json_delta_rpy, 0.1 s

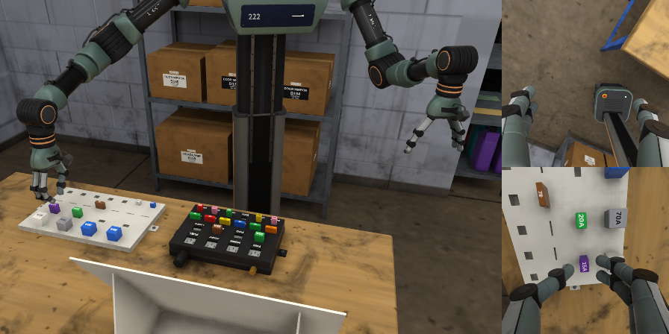R 357 -680 64, 6 -3 -100, 89 -44 7, 29, tips 0 -24 146, 12 22 147, -12 22 147. L 511 351 205, 0 0 -100, 0 -100 0, 126, tips 0 75 145, 12 -74 147, -12 -74 147. Base. Camera 1380 -331 678, -86 17 -48, 19 98 1

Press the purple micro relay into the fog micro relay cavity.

{"right": {"position": {"x": -1.6, "y": -2.6, "z": -5.0}}}
